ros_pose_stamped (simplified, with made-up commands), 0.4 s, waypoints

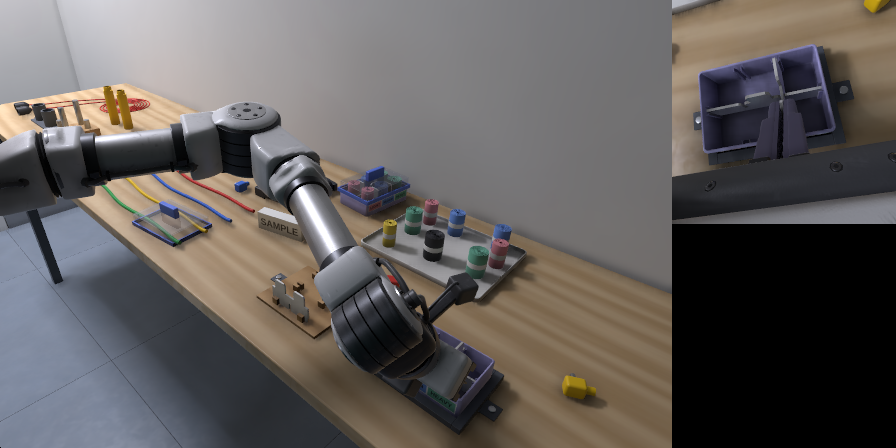R 487 -543 46, 64 -13 -76, -21 -98 0, 2. Base. Camera 67 -637 499, 74 44 -51, 52 -85 1
pose: {position: {x: 0.4873, y: -0.5431, z: 0.0457}, orientation: {x: 0.933, y: -0.099, z: 0.344, w: 0.035}}
gripper: {position: 0.0022}
base: {forward: 0.0000, left: 0.0000, turn_left: 0.000}

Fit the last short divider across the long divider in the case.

pose: {position: {x: 0.4883, y: -0.5434, z: 0.0449}, orientation: {x: 0.934, y: -0.099, z: 0.342, w: 0.035}}
gripper: {position: 0.0142}
base: {forward: -0.0001, left: 0.0000, turn_left: 0.000}
